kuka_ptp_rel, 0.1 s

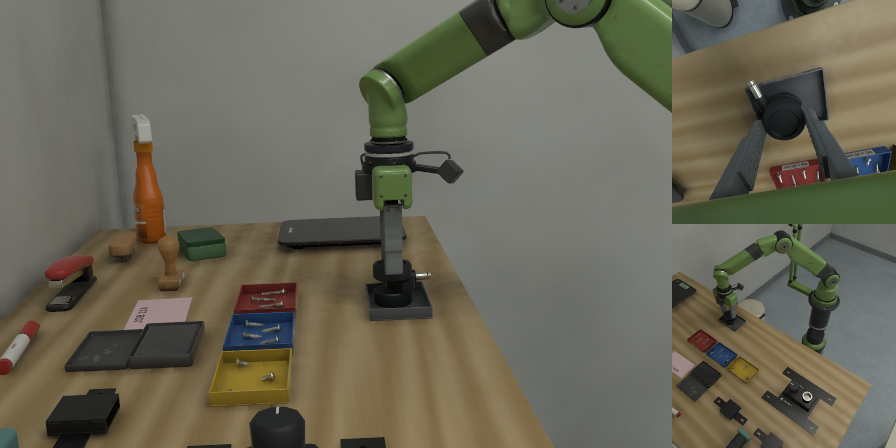R joints 36 46 72 -20 73 -57, 408 -300 954, 0 0 -100, 0 100 0, 50. Camera 492 775 1269, -1 -97 -23, -100 2 -4

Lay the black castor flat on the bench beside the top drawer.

PTP_REL {A1 -0.03, A2 -0.44, A3 -0.26, A4 -0.29, A5 0.86, A6 -0.27}
GRIP(41.2)
